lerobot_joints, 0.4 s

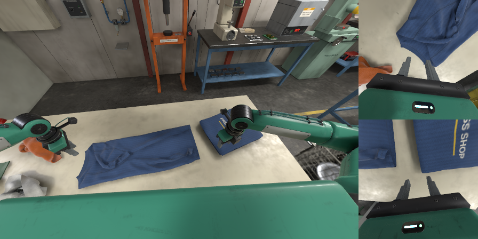R joints 60 61 -78 133 70 -89 49, 396 -242 952, 0 0 -100, 38 -92 0, 45. L joints 69 92 -89 119 81 -73 -23, 400 499 948, 0 0 -100, -79 -62 0, 41. Torso joints 714. Base. Head -3 52. Camera 129 -3 1499, 62 -3 -78, -5 -100 0
{"right_j1.pos": 60.2, "right_j2.pos": 60.5, "right_j3.pos": -78.1, "right_j4.pos": 133.5, "right_j5.pos": 69.7, "right_j6.pos": -89.2, "right_j7.pos": 48.9, "right_grip.pos": 41, "left_j1.pos": 69.1, "left_j2.pos": 91.5, "left_j3.pos": -88.7, "left_j4.pos": 118.8, "left_j5.pos": 80.8, "left_j6.pos": -72.6, "left_j7.pos": -23.2, "left_grip.pos": 37, "t1.pos": 714.3, "forward.pos": 0.0, "left.pos": 0.0, "turn_left.pos": 0.0, "pan.pos": -2.9, "tilt.pos": 51.6}

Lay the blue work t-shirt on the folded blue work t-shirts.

{"right_j1.pos": 61.2, "right_j2.pos": 52.9, "right_j3.pos": -79.3, "right_j4.pos": 132.7, "right_j5.pos": 68.5, "right_j6.pos": -92.1, "right_j7.pos": 52.9, "right_grip.pos": 41, "left_j1.pos": 69.1, "left_j2.pos": 91.5, "left_j3.pos": -88.7, "left_j4.pos": 118.9, "left_j5.pos": 80.8, "left_j6.pos": -72.5, "left_j7.pos": -23.2, "left_grip.pos": 37, "t1.pos": 714.5, "forward.pos": 5.1, "left.pos": -26.8, "turn_left.pos": -2.0, "pan.pos": -3.0, "tilt.pos": 51.5}
